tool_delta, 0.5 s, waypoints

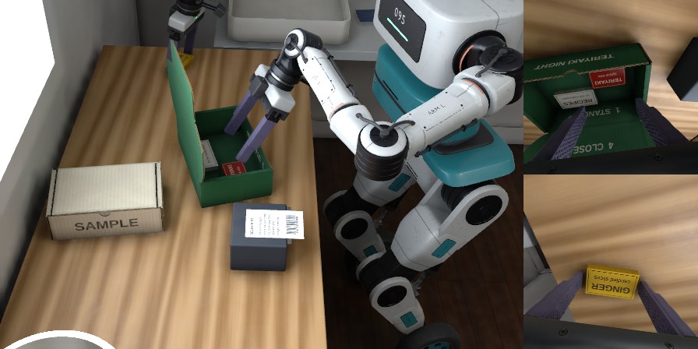R -199 1005 1612, -20 98 7, -37 0 -93, 99. L -26 916 1142, -51 85 -15, 29 0 -96, 87. Base. Camera 1024, 2 66 75, 100 -3 0

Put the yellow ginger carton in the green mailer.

R496500480500500500480 L500500500 B500500500
